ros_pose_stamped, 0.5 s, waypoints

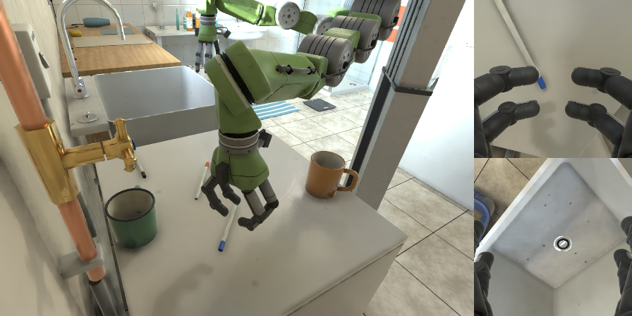R 632 72 982, 0 0 -100, 0 100 0, 126, tips 18 -74 147, 18 74 147, -18 74 147, -18 -74 147. L 303 791 927, -6 -2 -100, -93 38 4, 27, tips 18 23 131, 18 -20 131, -18 -20 131, -18 20 131. Camera 228 1138 1291, 20 -80 -56, -96 -27 5
right_pose: {position: {x: 0.6317, y: 0.0722, z: 0.9819}, orientation: {x: 0.000, y: -1.000, z: 0.001, w: 0.001}}
right_gripper: {position: 0.1261}
right_thumb: {thumb_x: 0.0184, thumb_y: -0.0738, thumb_z: 0.1467}
right_index: {index_x: 0.0184, index_y: 0.0736, index_z: 0.1467}
right_middle: {middle_x: -0.0184, middle_y: 0.0736, middle_z: 0.1467}
right_ring: {ring_x: -0.0184, ring_y: -0.0736, ring_z: 0.1467}
left_pose: {position: {x: 0.3031, y: 0.7908, z: 0.9268}, orientation: {x: 0.559, y: -0.829, z: -0.007, w: 0.029}}
left_gripper: {position: 0.0272}
left_thumb: {thumb_x: 0.0184, thumb_y: 0.0230, thumb_z: 0.1309}
left_index: {index_x: 0.0184, index_y: -0.0202, index_z: 0.1308}
left_middle: {middle_x: -0.0184, middle_y: -0.0202, middle_z: 0.1308}
left_ring: {ring_x: -0.0184, ring_y: 0.0202, ring_z: 0.1308}

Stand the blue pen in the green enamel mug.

right_pose: {position: {x: 0.6316, y: 0.0720, z: 0.9820}, orientation: {x: 0.000, y: -1.000, z: 0.000, w: 0.000}}
left_pose: {position: {x: 0.3105, y: 0.7923, z: 0.9237}, orientation: {x: 0.270, y: -0.962, z: -0.022, w: 0.034}}
left_gripper: {position: 0.0235}
left_thumb: {thumb_x: 0.0184, thumb_y: 0.0195, thumb_z: 0.1309}
left_index: {index_x: 0.0184, index_y: -0.0198, index_z: 0.1308}
left_middle: {middle_x: -0.0184, middle_y: -0.0198, middle_z: 0.1308}
left_ring: {ring_x: -0.0184, ring_y: 0.0198, ring_z: 0.1308}
